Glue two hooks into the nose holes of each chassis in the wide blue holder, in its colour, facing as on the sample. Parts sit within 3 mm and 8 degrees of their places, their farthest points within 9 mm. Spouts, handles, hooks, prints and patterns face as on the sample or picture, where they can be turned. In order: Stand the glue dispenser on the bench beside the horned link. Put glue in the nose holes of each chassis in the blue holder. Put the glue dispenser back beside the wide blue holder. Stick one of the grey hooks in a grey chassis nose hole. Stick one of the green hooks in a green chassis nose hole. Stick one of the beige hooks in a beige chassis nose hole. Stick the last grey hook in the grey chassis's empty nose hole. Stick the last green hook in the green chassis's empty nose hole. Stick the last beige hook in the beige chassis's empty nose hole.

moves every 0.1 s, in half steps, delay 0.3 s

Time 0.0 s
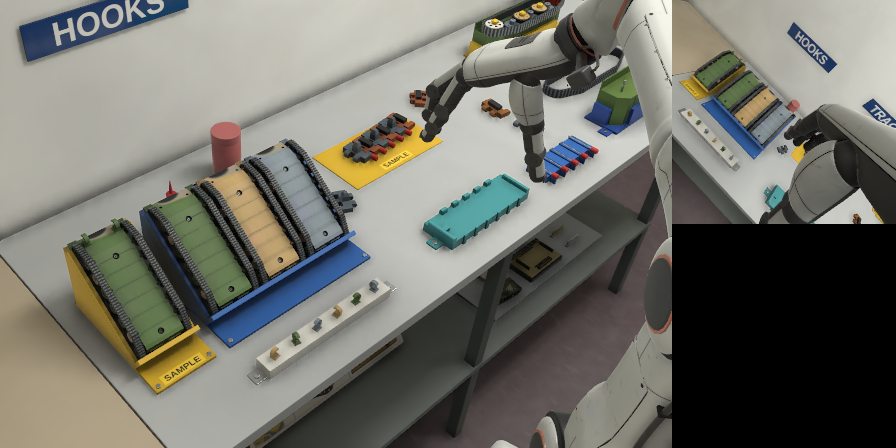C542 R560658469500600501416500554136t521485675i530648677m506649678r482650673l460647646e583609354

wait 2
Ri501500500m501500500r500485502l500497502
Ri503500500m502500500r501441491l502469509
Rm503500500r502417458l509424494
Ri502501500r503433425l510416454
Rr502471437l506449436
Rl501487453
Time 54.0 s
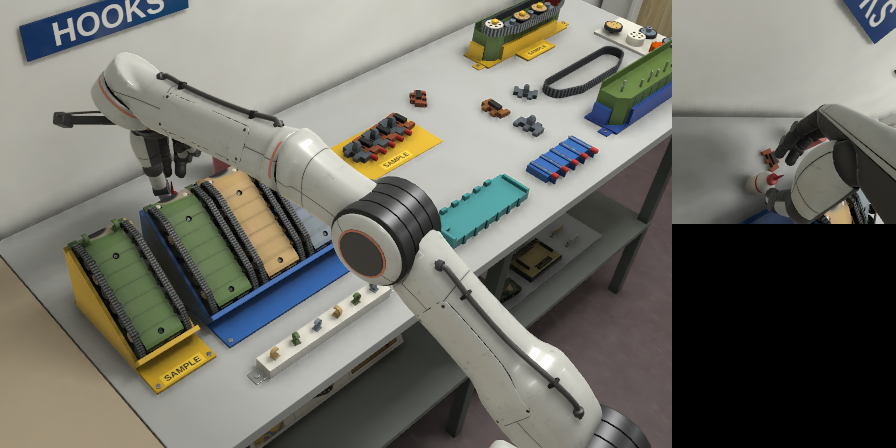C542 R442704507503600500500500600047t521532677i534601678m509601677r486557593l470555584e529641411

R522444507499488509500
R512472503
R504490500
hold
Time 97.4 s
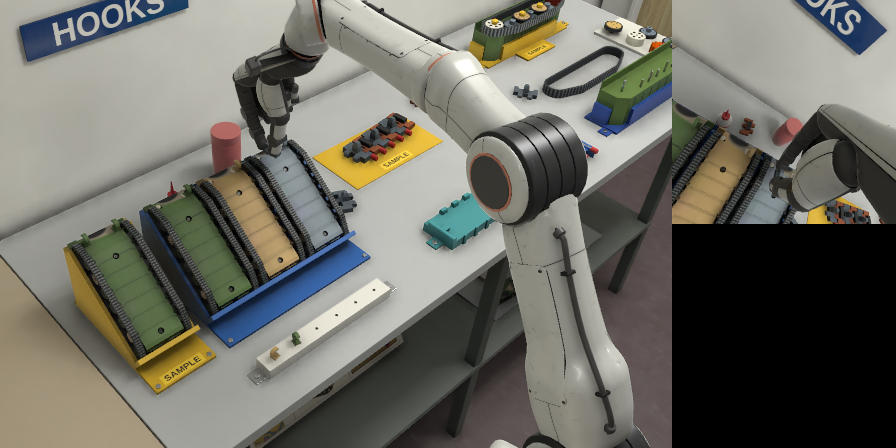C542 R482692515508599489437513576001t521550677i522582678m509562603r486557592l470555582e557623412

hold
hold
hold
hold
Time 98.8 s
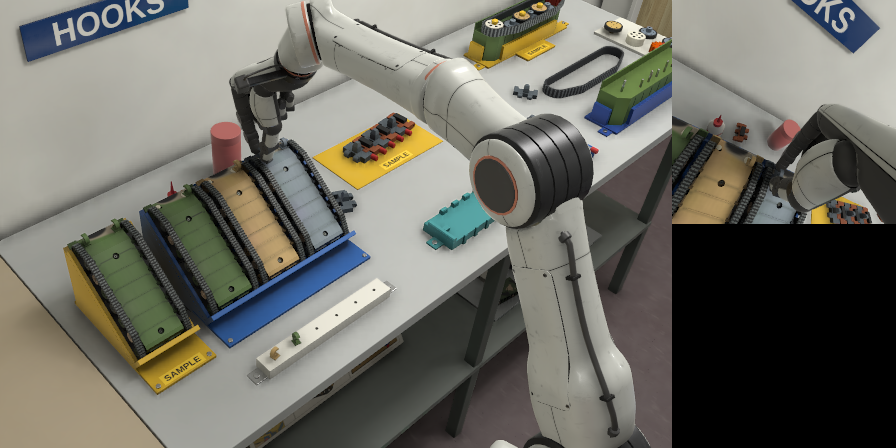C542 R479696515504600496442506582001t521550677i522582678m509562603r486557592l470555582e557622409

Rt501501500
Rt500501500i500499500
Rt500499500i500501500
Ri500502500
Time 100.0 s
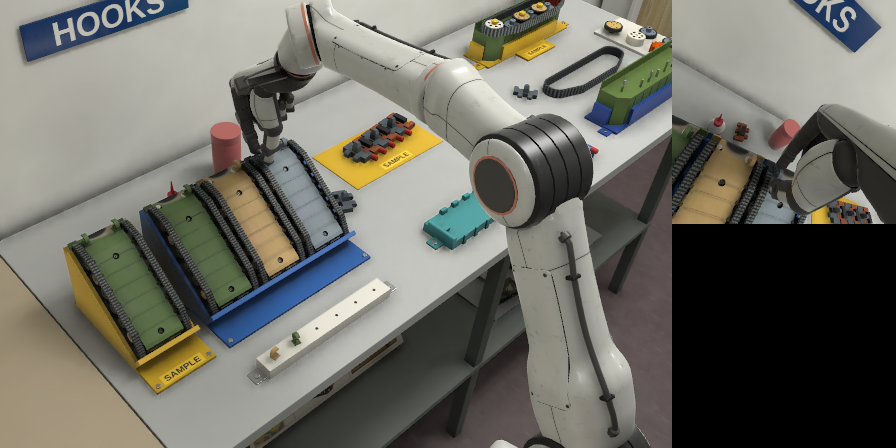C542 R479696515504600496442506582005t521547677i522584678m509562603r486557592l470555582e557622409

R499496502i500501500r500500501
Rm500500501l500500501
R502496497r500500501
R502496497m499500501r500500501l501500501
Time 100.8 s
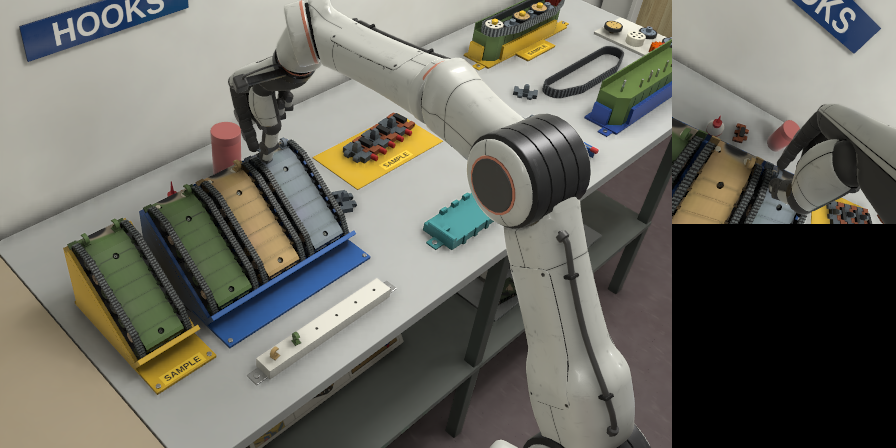C542 R479696516504600496442506582006t521547677i522586678m509562605r486557593l470555584e557622409

R516456486492516505500
R531456472485530509500
R544474464474544512500
R547496459467554512500
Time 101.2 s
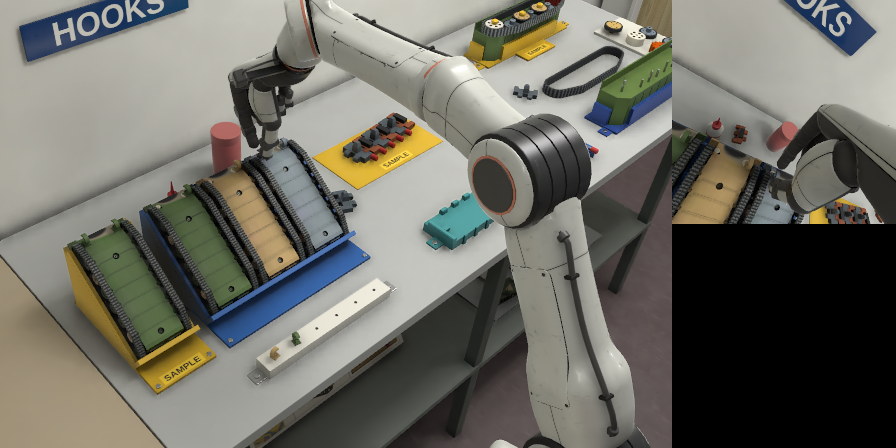C542 R479693515503600495443506582006t521547677i522586678m509562605r486557594l470555584e557622409

R543512458464560513500
R536514457463560510500
R530518455462560507500
R526520455464562506500
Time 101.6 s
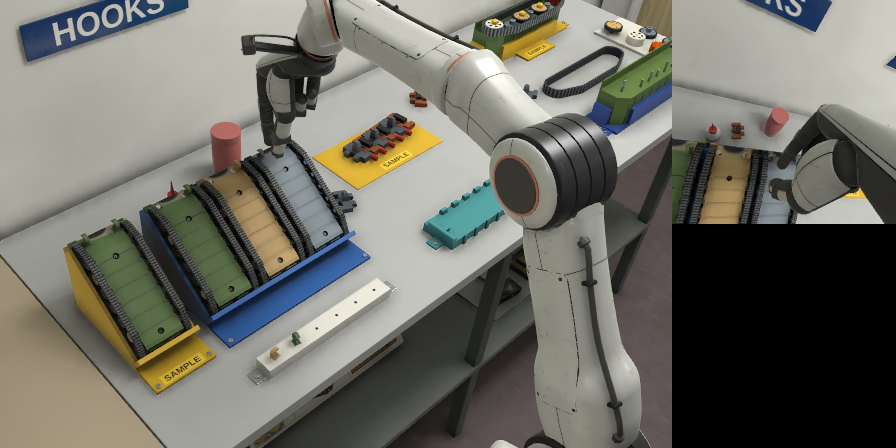C542 R486688507490597479470517594006t521547677i522586678m509562605r486557594l470555584e562618404

R520520453466564502500
R516520456465562499500
R512520454466562498500
R512520454467564496500
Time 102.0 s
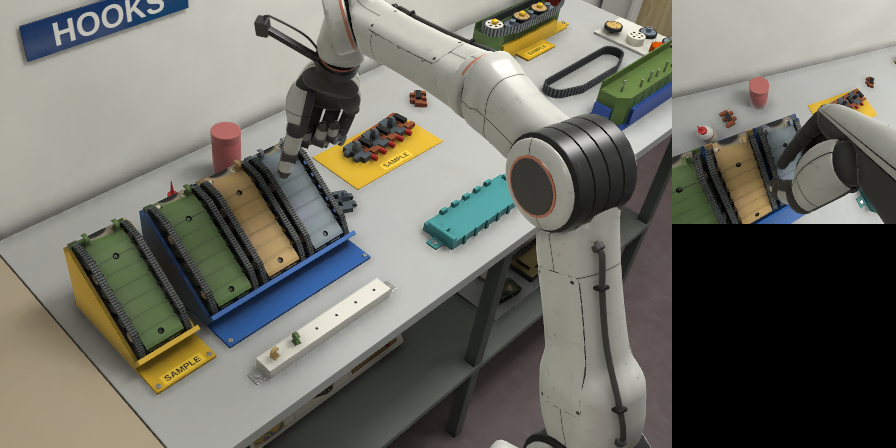C542 R492692496466586463516544588006t521547677i522586678m509562605r486557594l470555584e565616401

R509520451469564493500
R508520453469562490500
R506520452471564486500
R506518452472564485500
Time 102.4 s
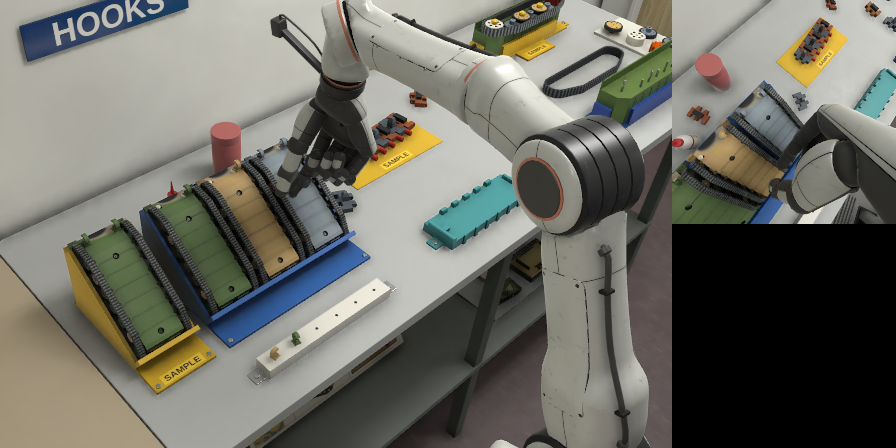C542 R494695487448578464552562558006t521547677i522586678m509562605r486557594l470555584e566615399

R504518448474564481500
R504518448475562480500
R502518447477560476500
R502518447476562474500
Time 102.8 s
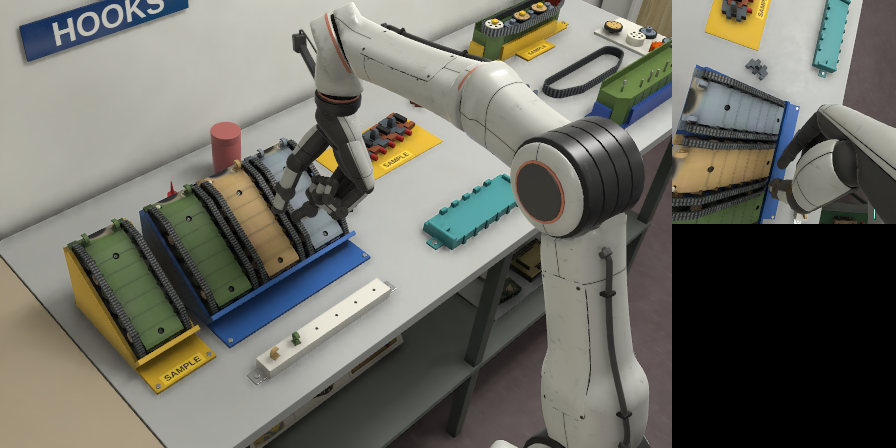C542 R494699479440576475574565519006t521547677i522586678m509562605r486557594l470555584e565615398

R501518446479562470500
R499520445480560468500
R499520445482560465500
R497520444484558462500
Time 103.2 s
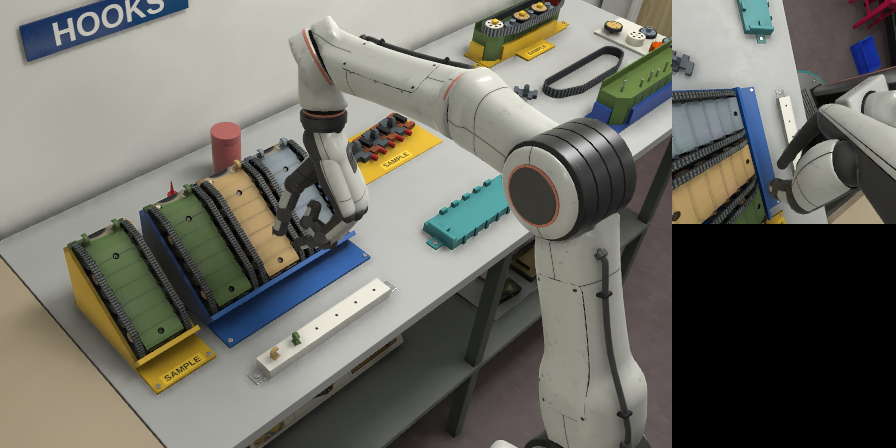C542 R495704467446584492580548465006t521547677i522586678m509562605r486557594l470555584e562616398

R495522440483556459500
R496526439484552457500
R496534439485546455500
R497538441489538458500
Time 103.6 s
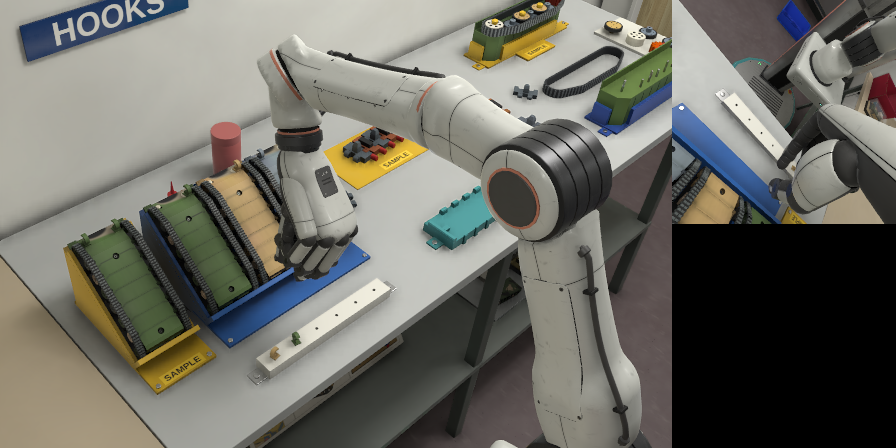C542 R496708458465594501568526431006t521547677i522586678m509562605r486557594l470555584e558618400

R498540461492524471500
R502532485496510491500
R504518498
R503506499
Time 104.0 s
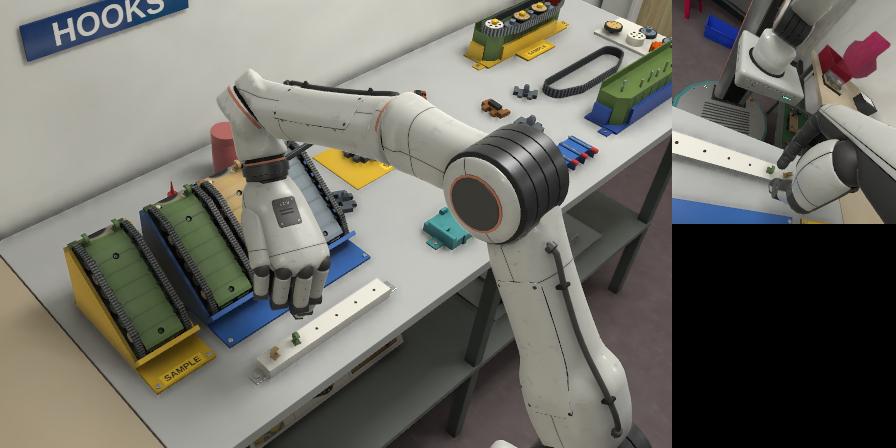C542 R496716443500600498541498409006t521547677i522586678m509562605r486557594l470555584e548624405

hold
hold
R501498498
hold
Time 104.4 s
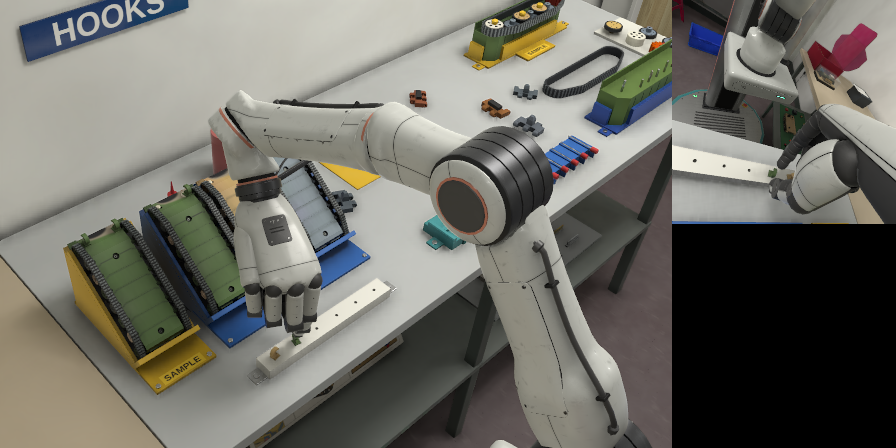C542 R497720443502600497538497408006t521547677i522586678m509562605r486557594l470555584e547624405

hold
R504506493
R506512490
R508518491
R506518494
R504516498
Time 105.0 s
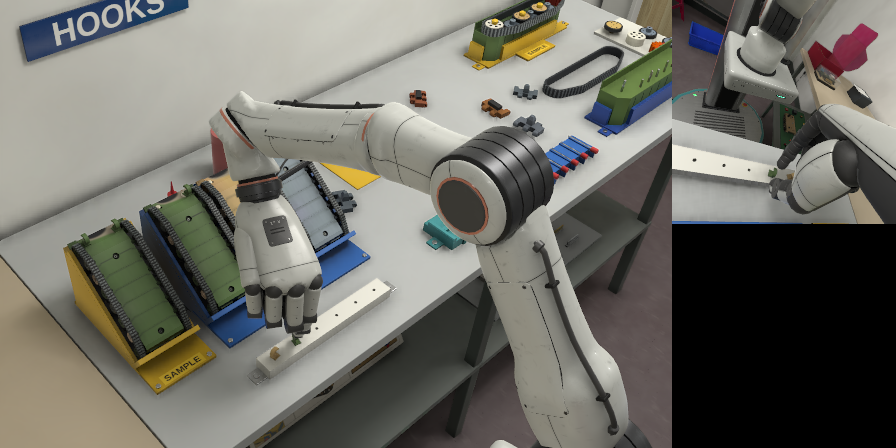C542 R497721442501600497539497408006t521547677i522586678m509562605r486557594l470555584e547624405

R501512498
hold
R503500499
hold
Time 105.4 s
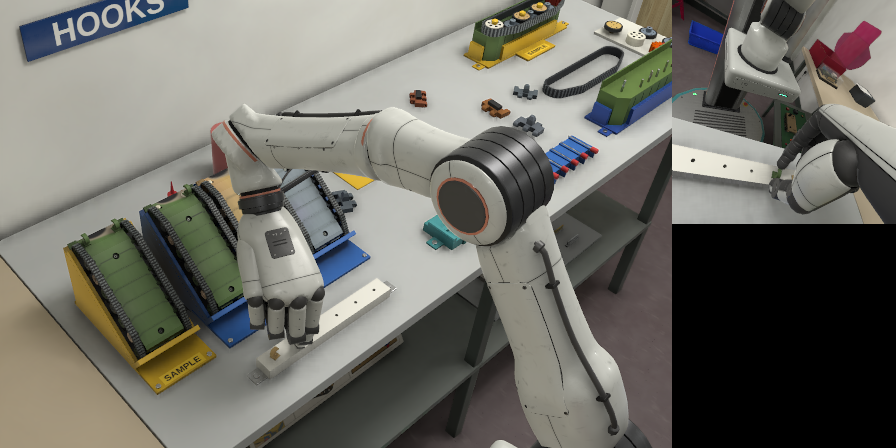C542 R497725441501600497539497408006t521547677i522586678m509562605r486557594l470555584e547625405

hold
Rt501503500i501497500
Rt501505500i501495500
Rt500505500i500495500
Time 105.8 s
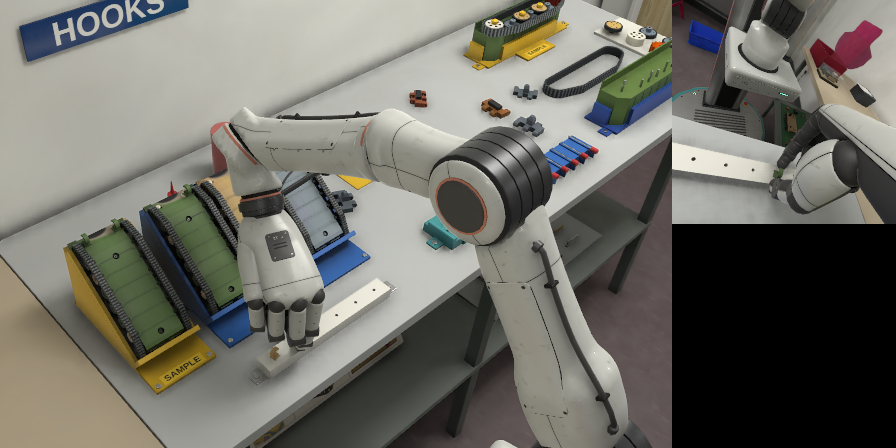C542 R498726441501600497539497408006t521547677i522586678m509562605r486557594l470555584e547624405

Rt500502500i500495500
Rt500501499i500499499m500499499
Ri500500499r500500499l500500499
Rm500500498r500500498
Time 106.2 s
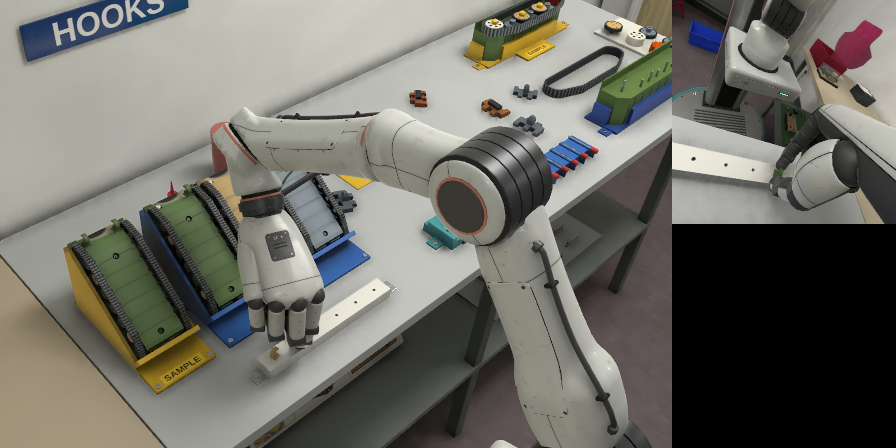C542 R497726441501600497539497408001t521551677i523583678m508562605r486557594l470555584e547625405

Rt500501500
Rl501500499
hold
R501490498
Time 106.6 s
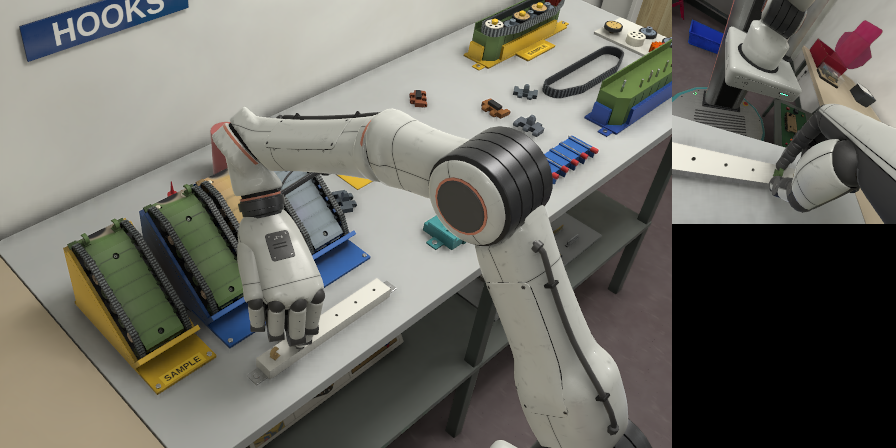C542 R497726441501600497539497408001t521550676i523582678m509562604r486557592l469555583e547625405

R500478500
R495460504500492500500
R487446509500480500500
R477450514500458500500
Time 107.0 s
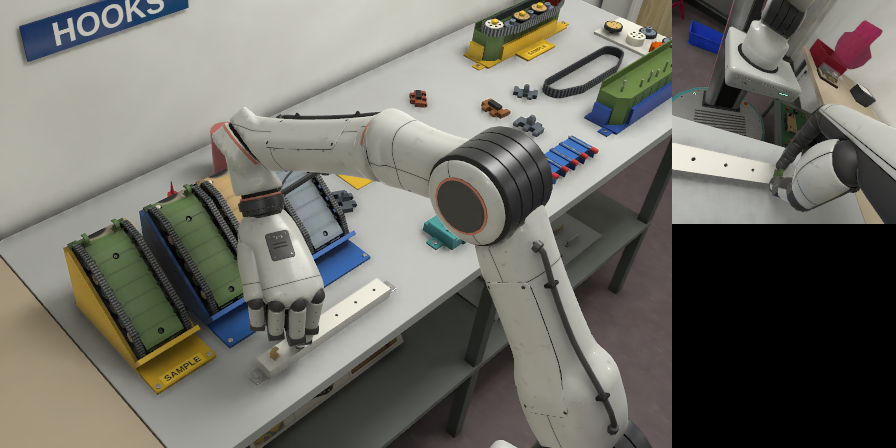C542 R497724441501600497539497408001t521550677i523582678m509562603r486557592l470555583e547624405

R469460519502440501500
R466468521502432501500
R467474522504430500500
R467478522504428500500
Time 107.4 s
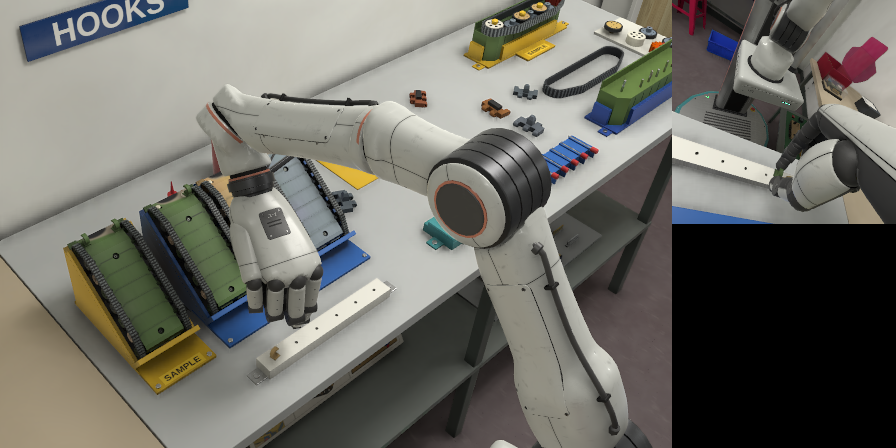C542 R495715443501600497553497415001t521550677i523582678m509562603r486557592l470555583e545625404

R468478520502428501500
R467478522501426503500
R469478523502428504500
R470478521502430504500
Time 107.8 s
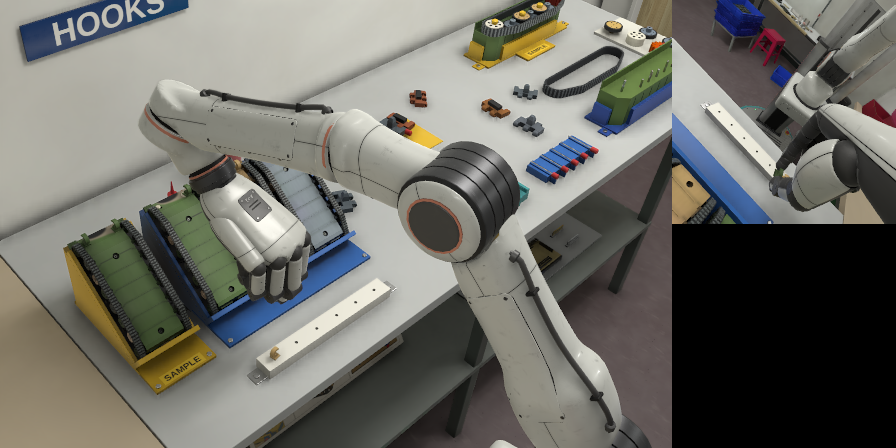C542 R488709448500600499588500453001t521550677i523582678m509562603r486557592l470555583e538628401

R469478523502428504500
R467478522502428504500
R467476522501428506500
R469476523500428504500
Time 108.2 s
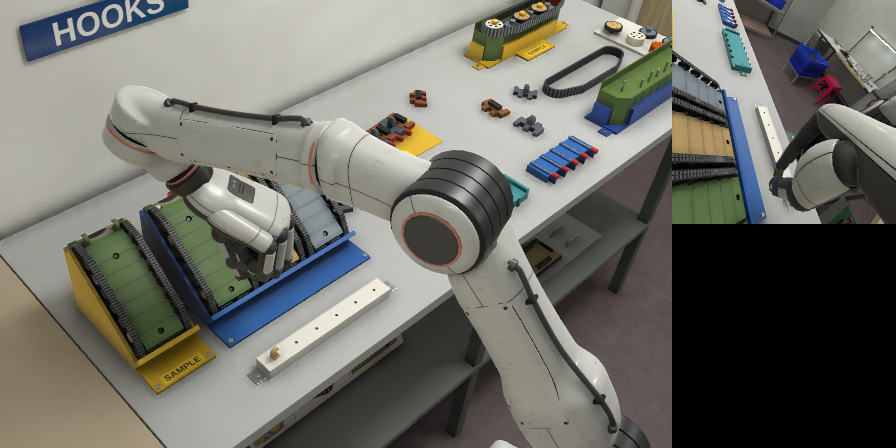C542 R481705453498600499600502504001t521550677i523582678m509562603r486557592l470555583e537626396

R468476525500428504500
R466478524500430504500
R467478522500430504500
R469478523499430506500
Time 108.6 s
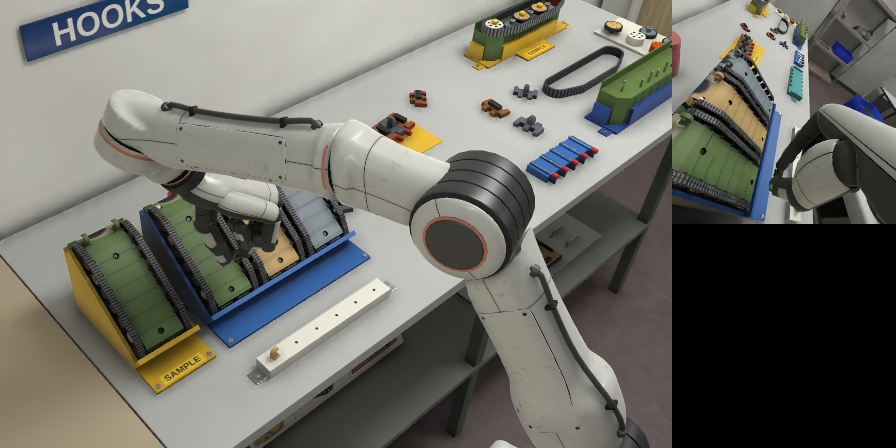C542 R473700458497600497583504555001t521550677i523582678m509562603r486557592l470555583e541622391

R469476523497428505500
R468476525497428505500
R468478525500430504500
R467480527500428504500
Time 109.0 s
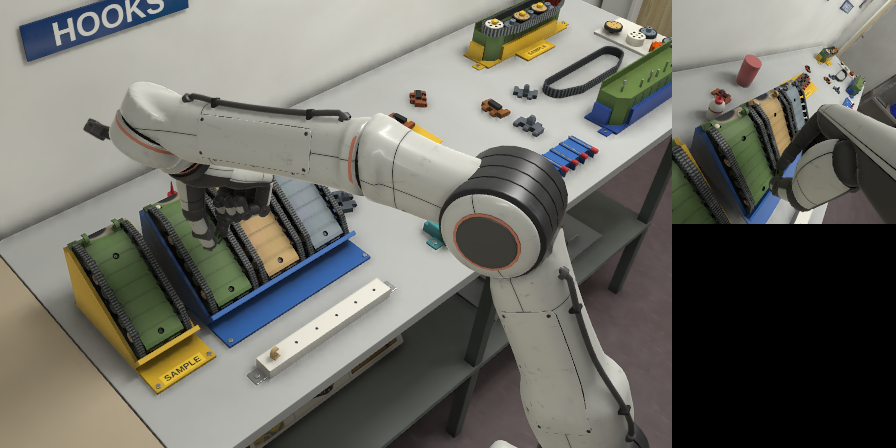C542 R465695464498600493538507592001t521550677i523582678m509562603r486557592l470555583e549617388

R465482525497430505500
R466484528497430505500
R464490532498432503500
R458502540498442503500
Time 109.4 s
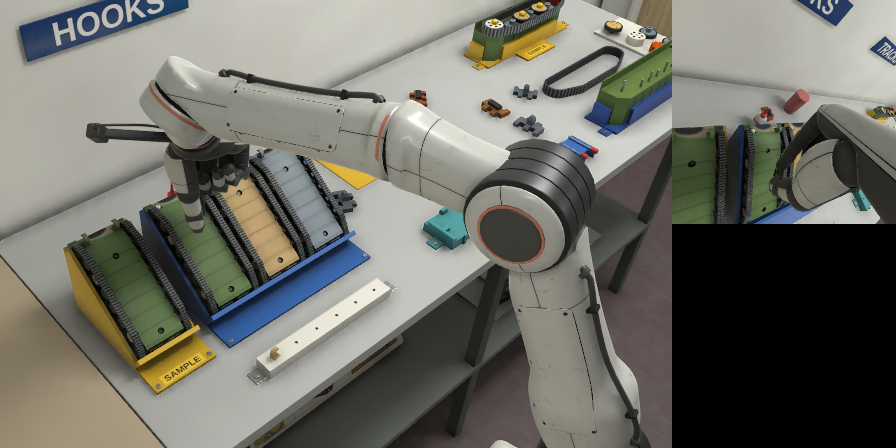C542 R458691469503600491485510598001t521550677i523582678m509562603r486557592l470555583e553616389

R454514544498454503500
R462518538498474503500
R476516527500492504500
R489508514
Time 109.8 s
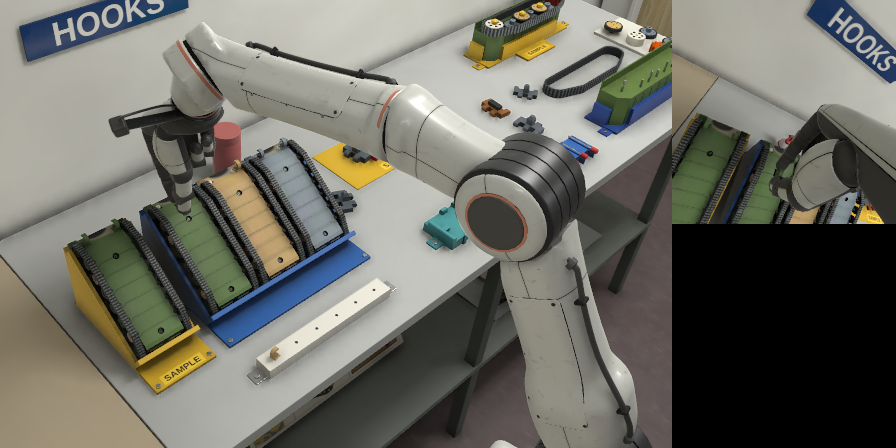C542 R449690476508599491443512581001t521550677i523582678m509562603r486557592l470555583e548621397

hold
hold
hold
hold
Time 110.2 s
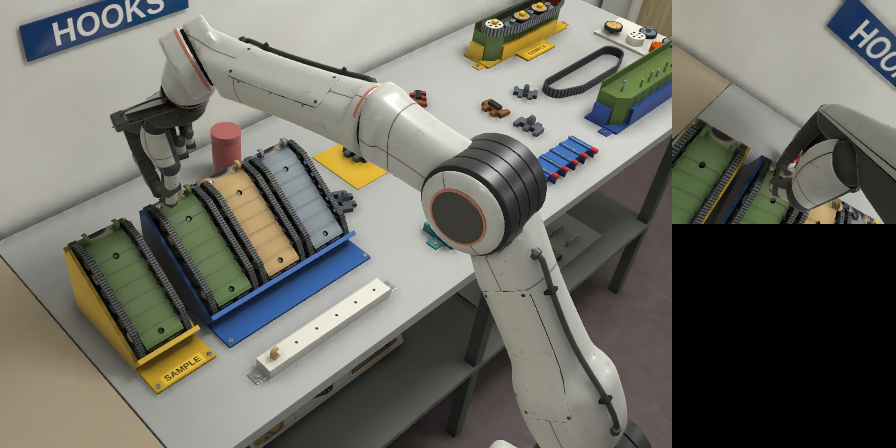C542 R445693481508599491436512576001t521550677i523582678m509562603r486557592l470555583e545624401

hold
hold
R499502497502504504500
R496506495504508505500
R496508495504506505500
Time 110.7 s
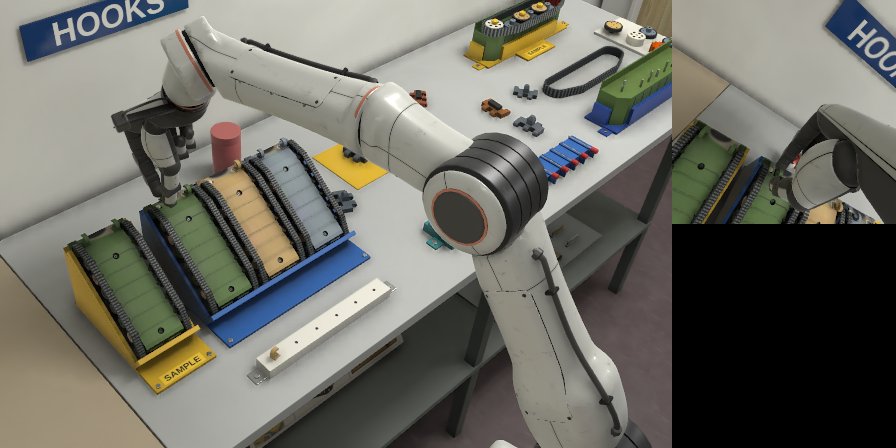C542 R444693481507599491437512576001t521550677i523582678m509562603r486557592l470555583e545623401

R499508497504504505500
R501508498
R501506498502502501500
hold
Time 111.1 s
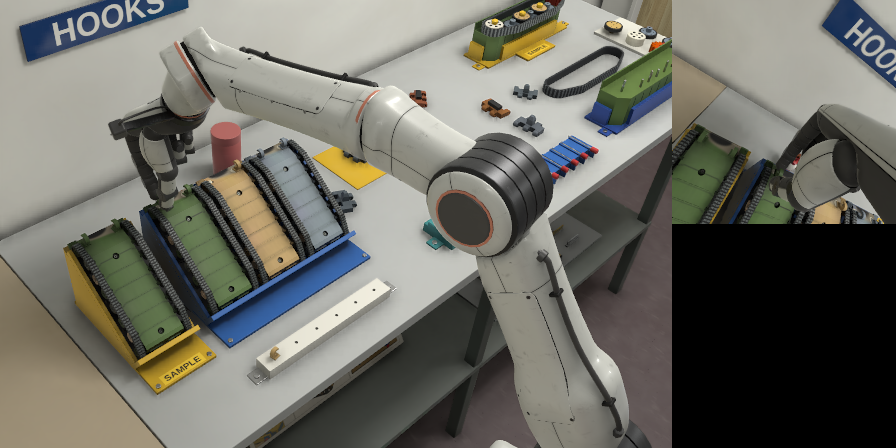C542 R443695481503600493440507580001t521550677i523582678m509562603r486557592l470555583e546622399

hold
hold
hold
hold
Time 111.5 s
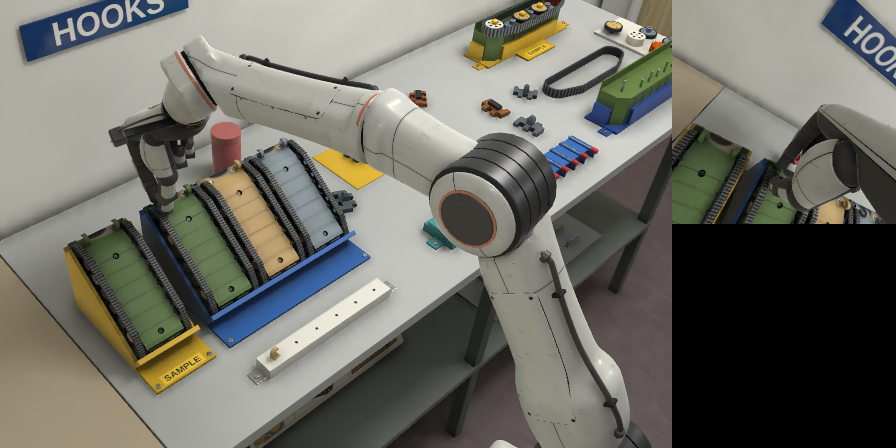C542 R443696481503600494441506580001t521550677i523582678m509562603r486557592l470555583e546622399

Rt499500500
Rt500499500i500501500
Rt500498500i500502500
Ri500503500
Rt500498500
Rm500500501r500500501l500500501
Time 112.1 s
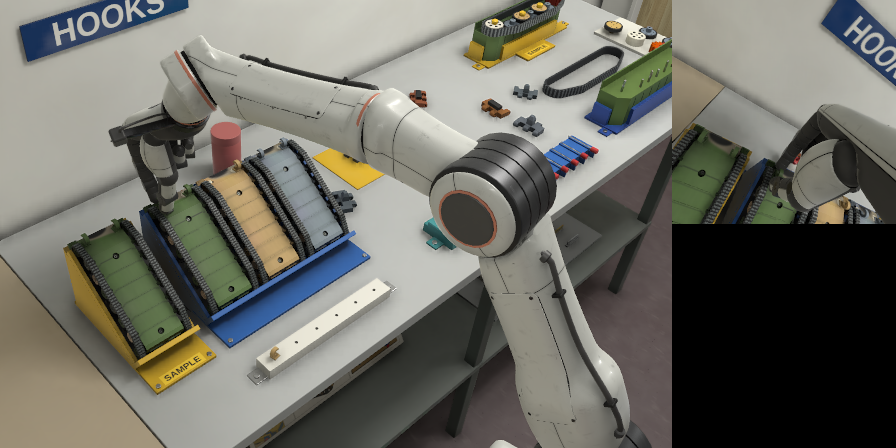C542 R443696481503600494441507580002t521549677i523583678m509562603r486557592l470555583e546622399

R499498502i499501500r500500502
R498498503m500499502l500500501
R498498503l500500501
hold
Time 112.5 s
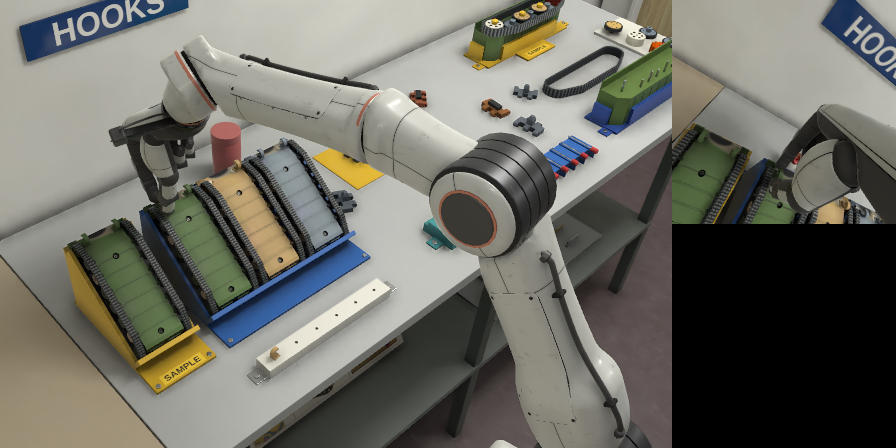C542 R443696481503600494441506580005t521547677i523585678m509563604r486557593l470555583e546622399

R503496499
hold
R504496498l501500500
hold
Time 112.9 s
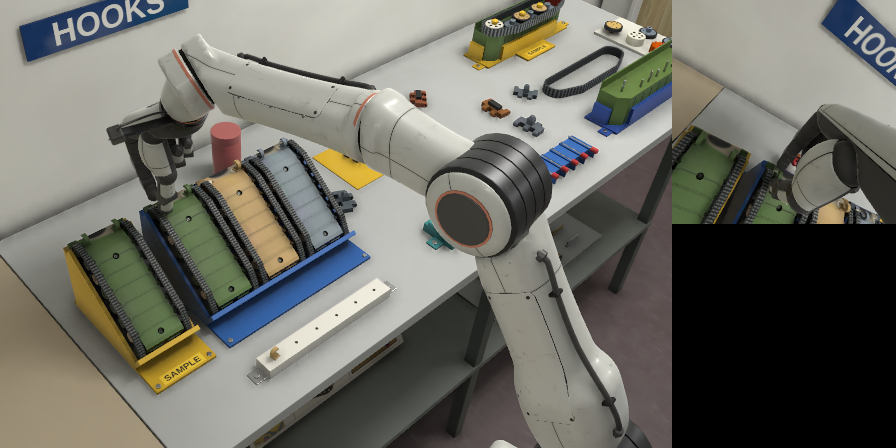C542 R443696481503600494441507580005t521547677i522585678m509562606r486557594l469555584e546622399

hold
hold
R500482500
R504466498
R522456480500506500500
